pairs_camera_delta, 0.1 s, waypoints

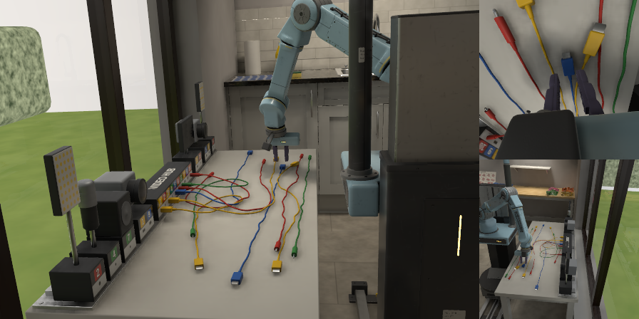R 131 -7 1637, 9 89 45, 98 1 -21, 25. Base. Camera 469, -6 -96 -26

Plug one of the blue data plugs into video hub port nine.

position x=+2 y=+7 z=+2 rotation rx=+0.1 ry=-0.3 rz=-0.2 | base forward=+1 left=+0 turn_left=+0.0
